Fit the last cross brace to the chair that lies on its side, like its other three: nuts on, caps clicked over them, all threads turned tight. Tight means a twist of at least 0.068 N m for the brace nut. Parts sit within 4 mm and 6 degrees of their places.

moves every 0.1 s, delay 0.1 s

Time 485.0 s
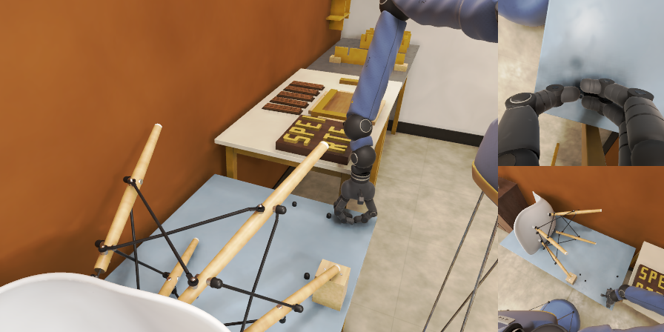C531 R594725526500600500402500518000t500487659i515508659m485512661e625553590

Rt500501499m500497498
Rt500499500m500499500
Rt500498500i500502500m500502500
Rt500497500i500503500m500504500
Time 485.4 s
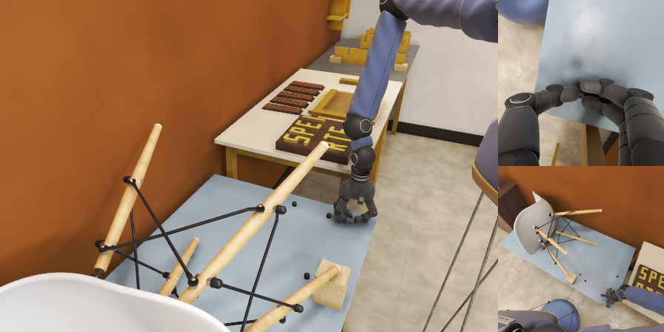C531 R594725526500600500402500518002t500486659i515508659m485512661e625553590

Rt500494500i500509501m500507500
hold
Rt500497500i500506501
hold
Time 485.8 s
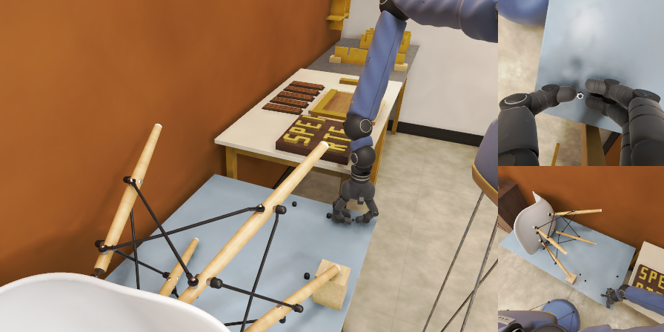C531 R594725526500600500402500518014t500481659i515516660m485518661e625553590

Rm500500499
Ri500501500
R501496500500502500500
R501493502500505500500
R502493504500510500500
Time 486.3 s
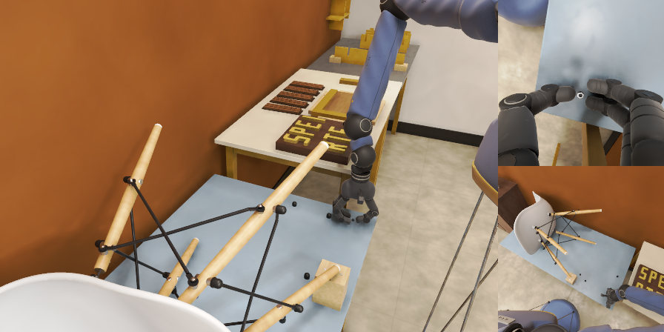C531 R595724526501600500402501521015t500480659i515518660m485518660e626553591

R503495505500516500500
R503498506500520500500
R503499507501520500500
R502499506501515500500
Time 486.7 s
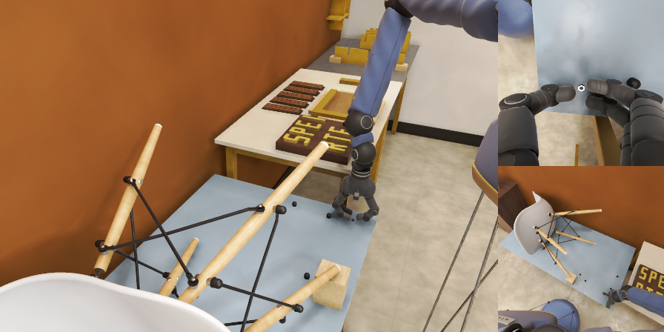C531 R596723529501600500411501546015t500480659i515518660m485518660e629551591

R501499503500508500500
hold
R501498499
R501498499
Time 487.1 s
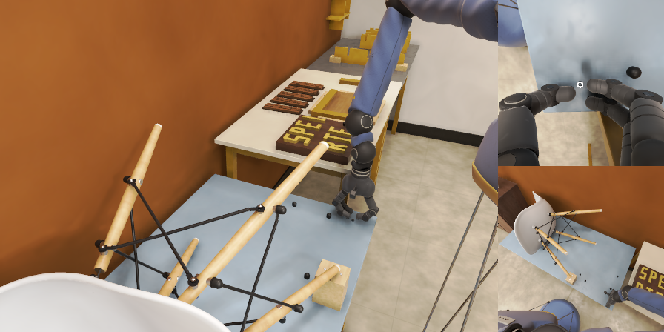C531 R596723530501600500414501552015t500480659i515518660m485518660e630551591

hold
hold
R501501499
R501502499500501501500
R501502499
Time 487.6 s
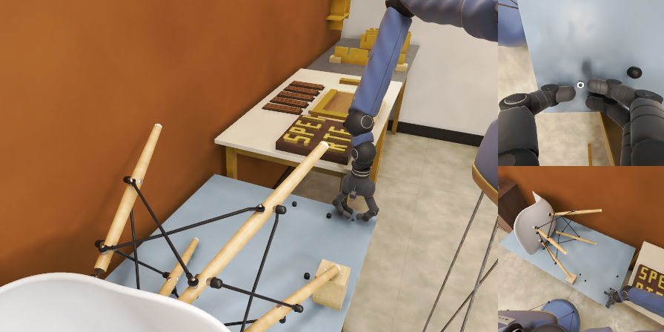C531 R596724530500600500415500552015t500480659i515518660m485518660e629551591

R502502499
hold
R501501499
R501501499
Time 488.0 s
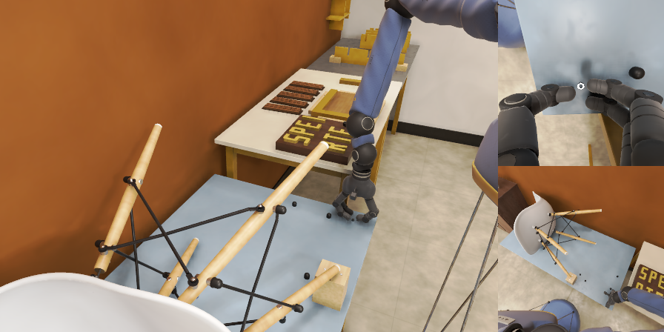C531 R596725530500600500415500552015t500480659i515518660m485518660e629552591

R501501499
R500501499
R501499499
R501498499
hold
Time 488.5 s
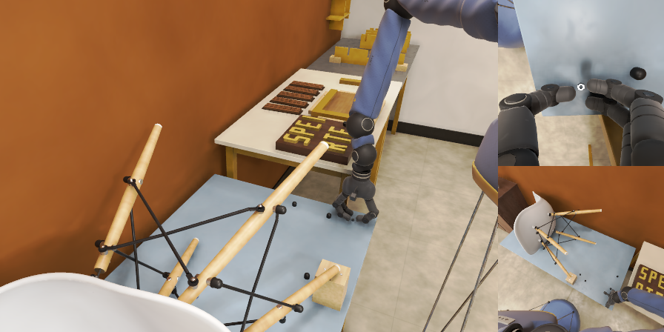C531 R596726530500600500415500552015t500480659i515518660m485518660e628552591

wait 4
R500498499
hold
hold
R501498500
hold
hold
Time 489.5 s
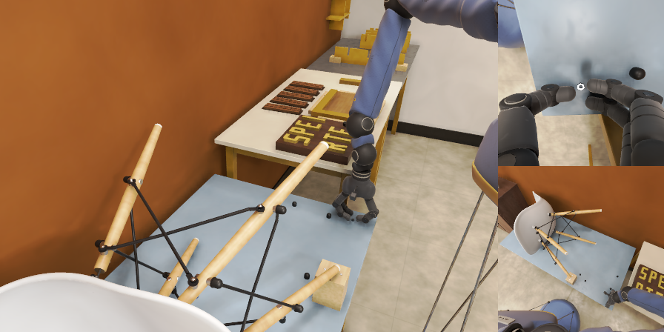C531 R596725530500600500415500552015t500480659i515518660m485518660e629552591

hold
R500499499
R500499498501500499500t500504500i500496500m500496500
Rt500505500i500495500
Rt500505500i500495500m500495500
Rt500504500i500495500m500495500
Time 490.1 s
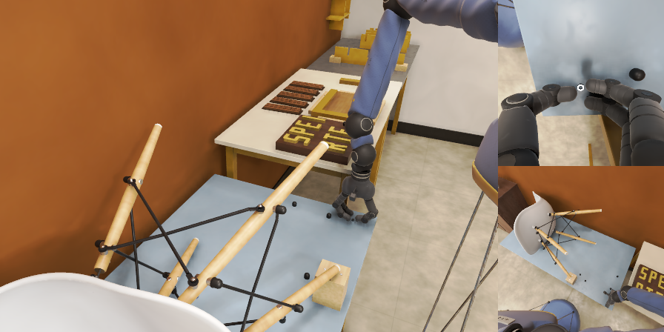C531 R596725530501600500415500552008t500484659i515514660m485515660e628552591

Rt500503500i500495500m500495500
Rt500504500i500495500m500495500
Rt500499500i500500499m500495501
Rt500501498i500498498m500500499
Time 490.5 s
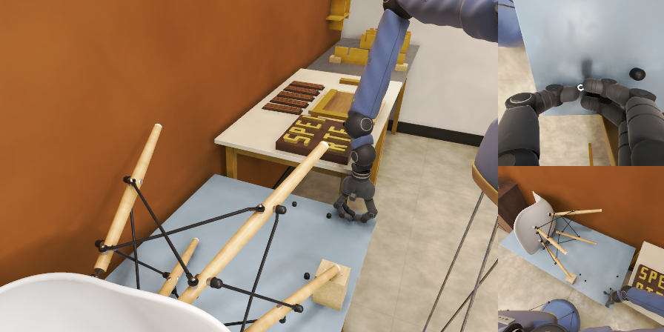C531 R596725530501600500415500552001t500487660i515511661m485509660e628552591

Rt500503497i500497498m500500499
Rt500503498
R501498500i500496499
R501495499t500503499i500496498
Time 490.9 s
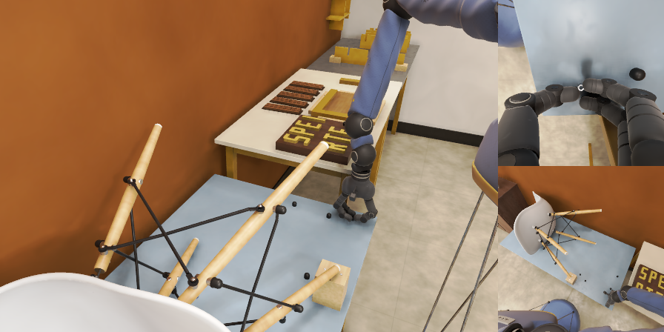C531 R596725530501600500415500552001t500487658i515512661m485508659e628552591

R501491499
R500486499
R500484500
R500489499
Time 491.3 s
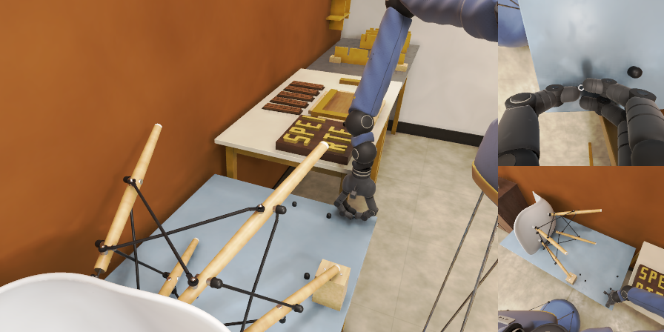C531 R596721530501600500415500552001t500487659i515512661m485508659e632550592

hold
R500499499
hold
R501497499
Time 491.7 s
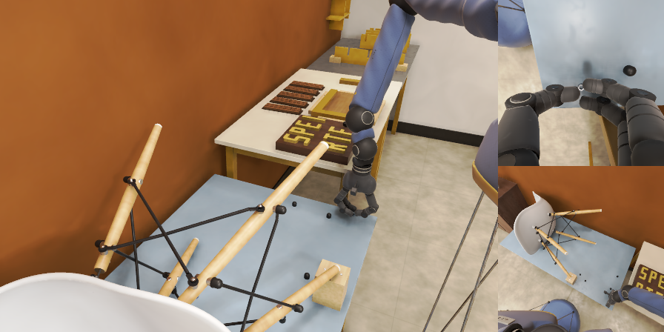C531 R596720530501600500415500552001t500487659i515512661m485508659e632549592

R499490498
R496481496
R488471492502498501500
R479464487503494502500
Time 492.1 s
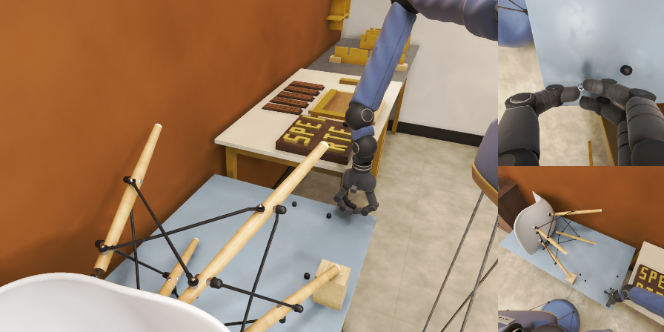C531 R594715529501600501415500552001t500487659i515512661m485508659e635547592

R469460481505486504500
R462459476507479506500
R459461474509475506500
R459464475509473506500
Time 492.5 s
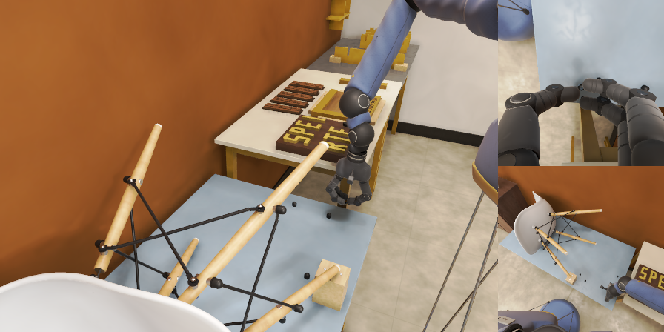C531 R581698521493599507406491531001t500487659i515512661m485508659e630548592

R461467476508471505500
R463469476508471505500
R465472477508471503500
R465473478507471502500
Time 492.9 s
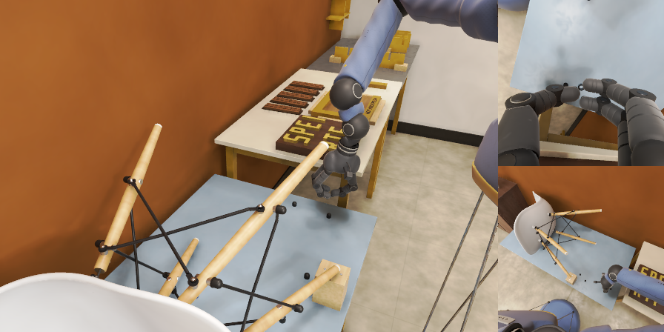C531 R564685512481597513402482490001t500487659i515512661m485508659e618551589

R465474479506471501500
R467475480506471499500e473499493
R468476480506471499500e473496492
R468476481507471499500i500495497m500499500
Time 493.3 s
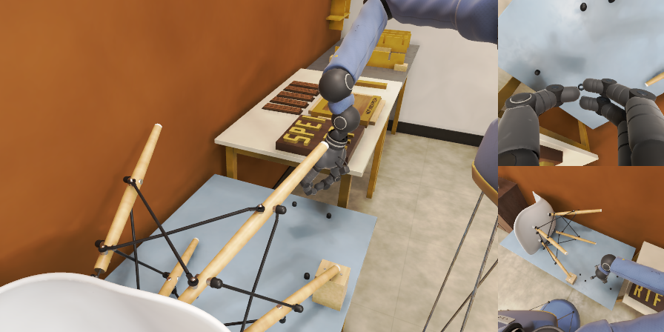C531 R549675503476596512416485448001t500487659i515512661m485508659e605551586

R470478481507472499500
R469478481507472500500
R470478481508472501500
R470478482508472502500
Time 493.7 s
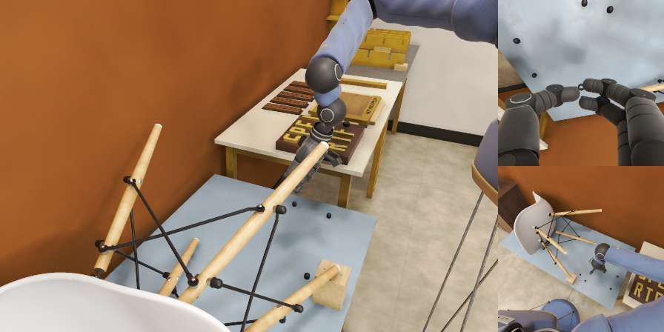C531 R535666496472595511444493417000t500487659i515512661m485508659e594550582

R471478482509472502500
R471478482509472503500e481494490
R471479481510472503500e480493491
R471479481511473504500
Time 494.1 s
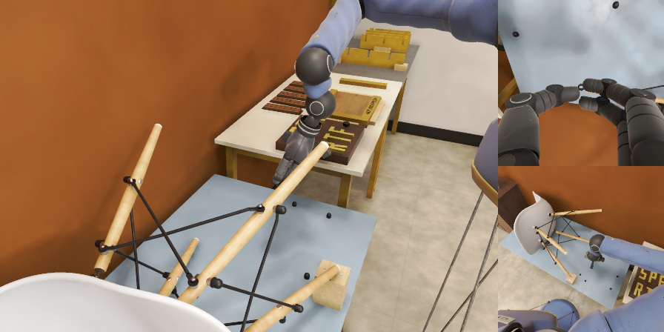C531 R523657489465593510482504402000t500487659i515512661m485508659e584548578

R471478481511473505500
R472481482512474505500
R470478482512473506500
R470478481513474506500e486496493
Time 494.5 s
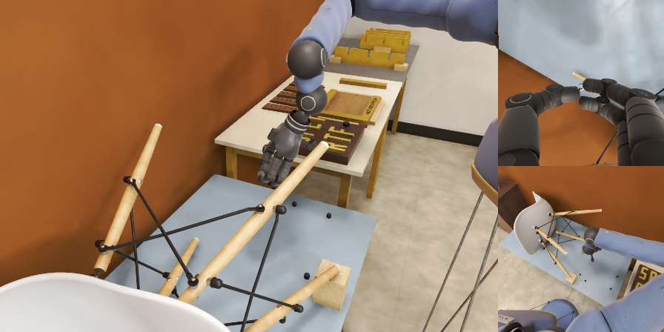C531 R510649481455589510520520404000t500487659i515512661m485508659e575547573

R470478481513474505500e486492492
R469478479513474504500
R467477479514474504500
R466475479514474503500
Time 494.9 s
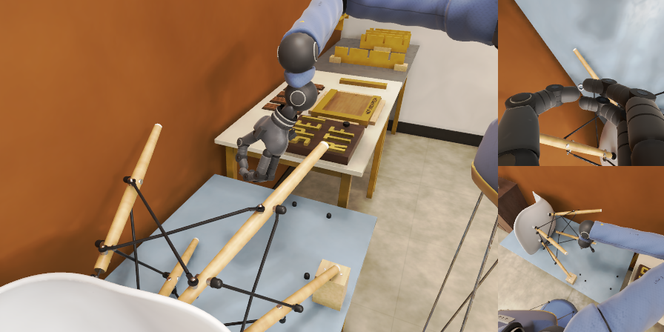C531 R496640474447584507552539424000t500487659i515512661m485508659e567543568

R464475478514474500500
R463475478513474496500
R461474477512475492500e475484481
R460474477511476489500e472480476
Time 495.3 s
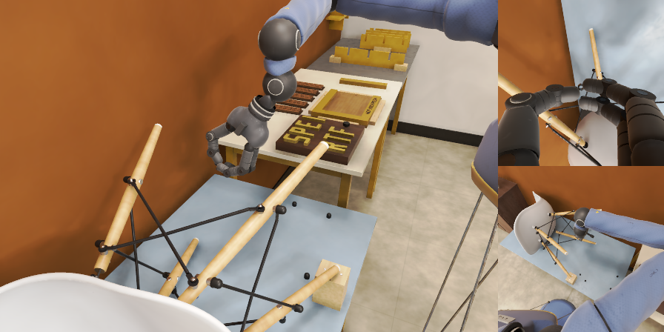C531 R480630465447585504576549457000t500487659i515512661m485508659e557538561

R461474477509477485500e467478469
R460475478507478482500e464480463
R459474477505480480500e461470455
R459477477504482480500e458464445
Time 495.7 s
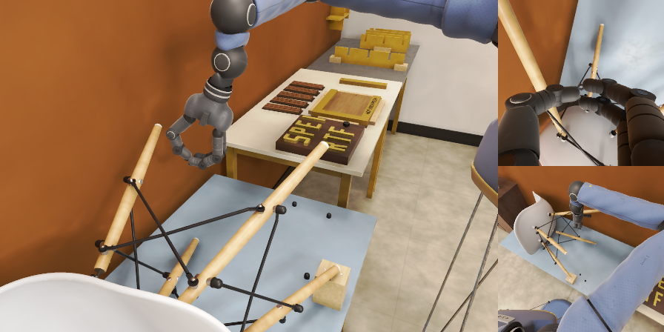C531 R463620456468595500594532491000t500487659i515512661m485508659e541527545

R460477476503487482500
R461480477502493484500e462479440
R463486478501497487500e467477439
R465493479501498492500e474473442
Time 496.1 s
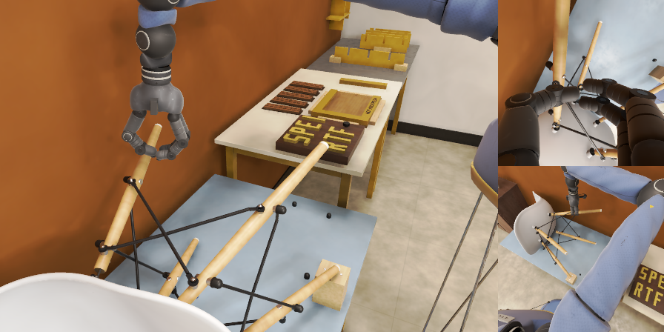C531 R446613446494600499600506507000t500487659i515512661m485508659e525515520

R471501482501499496500e481477451
R483509489e489485468
R493511496e495492484
hold
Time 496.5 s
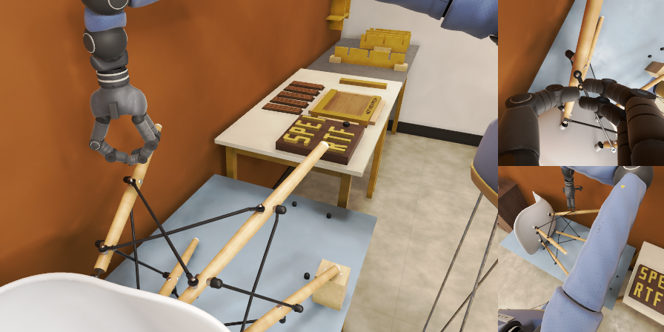C531 R436614441501600500600499509000t500487659i515512661m485508659e520507506

R501501500
hold
hold
hold
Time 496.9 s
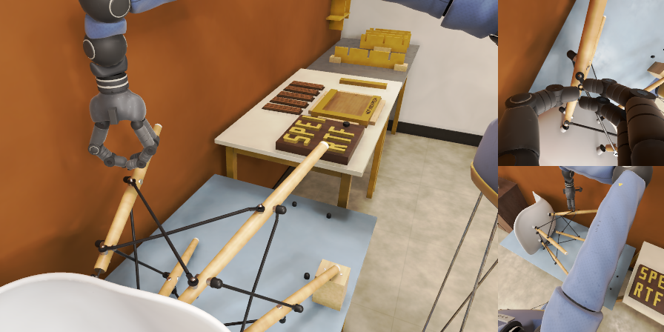C531 R435616441500600500600500509000t500487659i515512661m485508659e520507506

hold
R502498499
hold
hold
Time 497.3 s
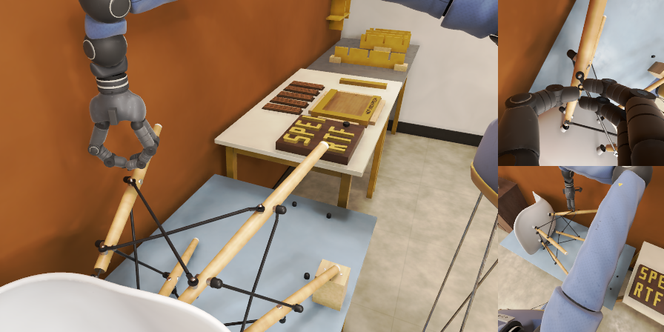C531 R436616440500600500600500509000t500487659i515512661m485508659e520507506

hold
R500507499e498500495
R499516500e497499492
R499520501500501500500e496506494
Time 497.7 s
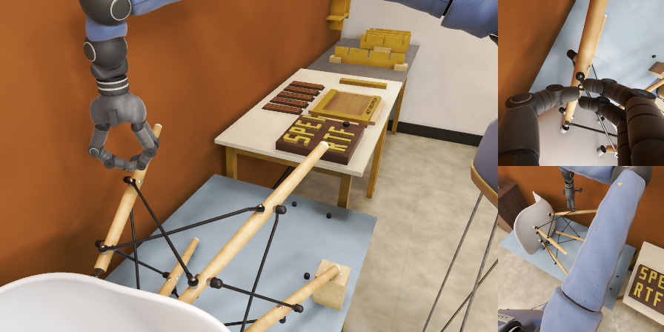C531 R435619441500600500600500509000t500487659i515512661m485508659e520506504

R500518500e496511497
R501512500
R501503500500500501500
hold
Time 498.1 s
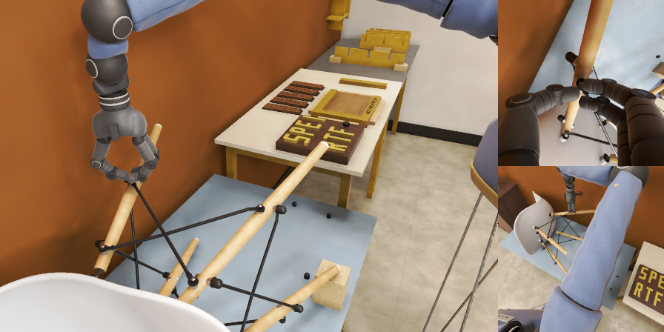C531 R435625441500600500600500508000t500487659i515512661m485508659e519508504

hold
hold
hold
R501499499
R502500499
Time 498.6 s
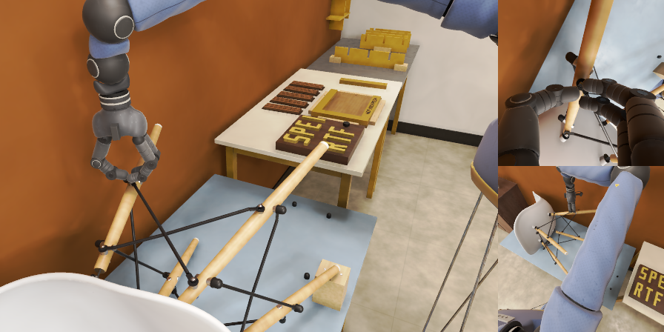C531 R435625441500600500600500508000t500487659i515512661m485508659e519508505

R502500499
R501500499
R501500499
hold
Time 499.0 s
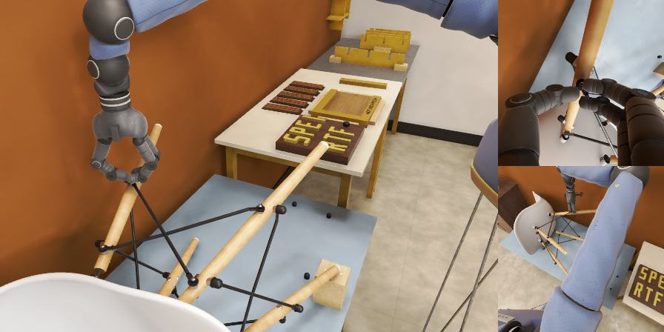C531 R435626441500600500600500508000t500487659i515512661m485508659e519509505

R502500499
R501498499
hold
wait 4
R501498499500504500500
